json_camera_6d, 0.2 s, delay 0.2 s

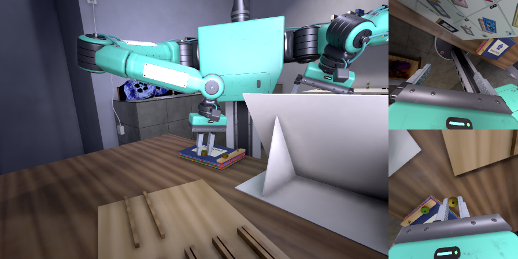R 31 69 694, -10 95 31, -95 -1 -30, 23. L 344 -62 628, -6 77 64, -86 -36 35, 110. Base. Camera 312, -7 -97 -23
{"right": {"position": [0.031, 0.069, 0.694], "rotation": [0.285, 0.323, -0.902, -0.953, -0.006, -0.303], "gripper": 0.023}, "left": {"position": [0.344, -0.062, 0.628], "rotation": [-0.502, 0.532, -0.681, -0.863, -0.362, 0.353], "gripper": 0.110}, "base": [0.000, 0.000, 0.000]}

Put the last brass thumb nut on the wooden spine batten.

{"right": {"position": [0.091, 0.040, 0.759], "rotation": [-0.016, 0.281, -0.959, -0.999, -0.036, 0.006], "gripper": 0.000}, "left": {"position": [0.344, -0.062, 0.628], "rotation": [-0.502, 0.532, -0.681, -0.863, -0.362, 0.354], "gripper": 0.110}, "base": [0.000, 0.000, 0.000]}
